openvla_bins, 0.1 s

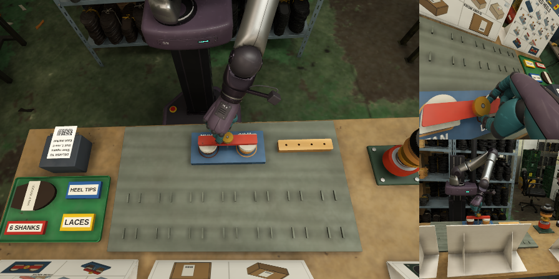R 44 -12 734, 6 38 92, -57 77 -28, 11, tips 12 29 123, 15 65 125, 7 45 62, -10 43 56, -22 42 51. Base. Camera 1634, -7 -39 -92

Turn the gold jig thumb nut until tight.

128 128 128 128 128 128 1 127 120 131 128 136 132 128 128 128 128 128 128 128 128 128 128 128 128
